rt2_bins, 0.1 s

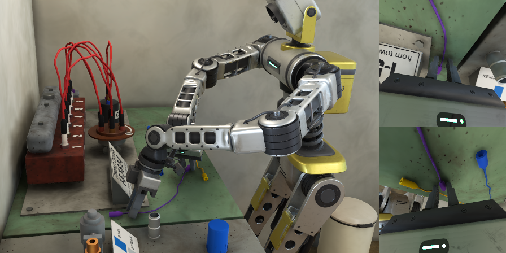R 375 67 19, -22 -49 -84, 91 -41 0, 19. L 553 308 16, 34 4 -94, -11 99 1, 20. Base. Camera 571 1270 608, -15 -92 -35, -99 14 4

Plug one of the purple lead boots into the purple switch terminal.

0 128 128 128 128 128 128 210 128 128 128 128 128 128 208 128 128 128
